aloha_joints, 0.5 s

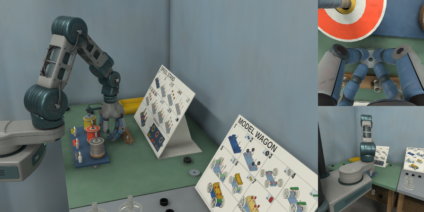R joints -7 -44 22 126 0 31 -14, 423 265 824, 0 1 -100, 42 91 1, 19, tips 0 -18 158, 18 0 157, 0 20 158, -21 0 156. Torso joints 571. Base. Camera 578 -1132 1544, 3 92 -39, 100 -4 0
[-0.121, -0.765, 0.392, 2.200, -0.004, 0.545, -0.251, 0.12, 0.000, -0.018, 0.158, 0.018, 0.000, 0.157, 0.000, 0.020, 0.158, -0.021, 0.000, 0.156, 0.571, 0.000, 0.000, 0.000]

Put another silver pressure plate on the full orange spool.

[-0.121, -0.770, 0.256, 2.206, -0.004, 0.675, -0.233, 0.03, 0.000, -0.008, 0.153, 0.005, 0.000, 0.150, 0.000, 0.006, 0.151, -0.009, 0.000, 0.151, 0.571, 0.000, 0.000, 0.000]
